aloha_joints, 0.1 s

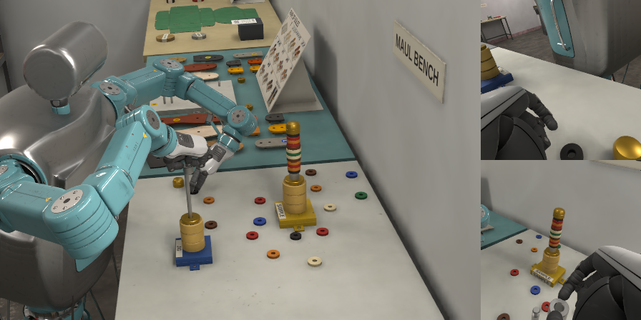R joints 116 38 -78 132 82 -59 82, 389 19 237, -23 44 -87, 87 49 2, 9, tips 18 30 107, 18 62 108, 6 45 63. L joints 77 82 -82 110 126 -86 -65, 292 336 20, -50 4 -87, 10 100 -1, 31, tips 16 -15 108, 16 -79 108, 6 -44 74. Torso joints 193. Base. Camera 844 -1277 902, -23 87 -43, 97 23 -5
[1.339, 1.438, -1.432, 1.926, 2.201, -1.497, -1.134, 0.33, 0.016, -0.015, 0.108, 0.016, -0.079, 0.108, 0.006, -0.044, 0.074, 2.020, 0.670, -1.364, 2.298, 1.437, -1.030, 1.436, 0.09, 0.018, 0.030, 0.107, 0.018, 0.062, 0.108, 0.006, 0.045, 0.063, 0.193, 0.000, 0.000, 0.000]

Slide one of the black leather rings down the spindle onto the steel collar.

[1.334, 1.440, -1.435, 1.928, 2.197, -1.491, -1.136, 0.30, 0.016, -0.018, 0.107, 0.016, -0.076, 0.108, 0.006, -0.044, 0.074, 2.023, 0.661, -1.363, 2.298, 1.436, -1.033, 1.446, 0.00, 0.019, 0.037, 0.103, 0.020, 0.052, 0.104, 0.006, 0.045, 0.063, 0.193, 0.000, 0.000, 0.000]
